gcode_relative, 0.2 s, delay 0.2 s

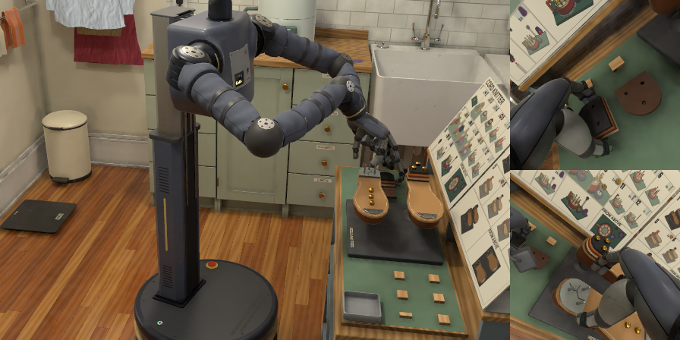R 551 -30 197, 0 0 -100, 95 30 0, 74, tips 15 3 125, 24 91 126, 7 92 125, -10 40 66, -21 39 59. L 561 175 29, 0 0 -100, -95 -30 0, 67, tips 15 -6 125, 24 -89 125, 6 -88 125, -10 -42 57, -22 -41 52. Base. Camera 877 -1618 923, -36 82 -44, 91 41 3

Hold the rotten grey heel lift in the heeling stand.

T1 G91 G1 X-0.4 Y0.0 Z-2.1 A0.0 B0.0 C0.0 S73.7
T2 G91 G1 X-0.4 Y0.0 Z1.9 A0.0 B0.0 C0.0 S73.2
T2 M100 (little) 0.4 0.3 1.7
